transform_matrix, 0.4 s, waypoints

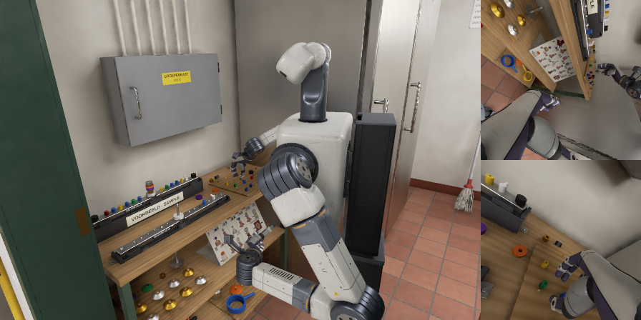R 493 -443 71, 8 -5 -100, 87 -49 10, 32, tips 15 23 124, 24 71 125, 6 71 125, -10 40 67, -21 39 60. L 215 -46 53, -29 -92 26, -64 38 66, 96, tips 15 12 123, 21 -106 124, 4 -106 125, -13 -107 122, -28 -104 102. Base. Camera -86 813 662, 38 -86 -34, -92 -39 -4
right matrix: 0.492 0.867 0.084 0.493 0.871 -0.489 -0.050 -0.443 -0.002 0.098 -0.995 0.071; gripper: 0.032; thumb: 0.015 0.023 0.124; index: 0.024 0.071 0.125; middle: 0.006 0.071 0.125; ring: -0.010 0.040 0.067; little: -0.021 0.039 0.060
left matrix: 0.710 -0.643 -0.287 0.215 -0.026 0.383 -0.923 -0.046 0.704 0.663 0.255 0.053; gripper: 0.096; thumb: 0.015 0.012 0.123; index: 0.021 -0.106 0.124; middle: 0.004 -0.106 0.125; ring: -0.013 -0.107 0.122; little: -0.028 -0.104 0.102
base: 0.000 0.000 0.000

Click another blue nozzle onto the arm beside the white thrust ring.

right matrix: 0.166 0.979 0.120 0.482 0.986 -0.165 -0.021 -0.495 -0.001 0.122 -0.993 0.056
left matrix: 0.710 -0.643 -0.287 0.215 -0.026 0.383 -0.923 -0.046 0.703 0.663 0.255 0.053
